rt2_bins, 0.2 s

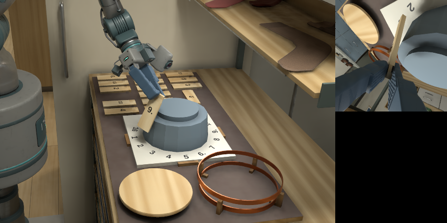R 512 -155 180, 40 -65 -65, 62 71 -33, 8. Base. Camera 347 -1234 701, 16 87 -46, 99 -15 5

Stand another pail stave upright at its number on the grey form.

0 138 125 140 131 140 154 255 128 128 128
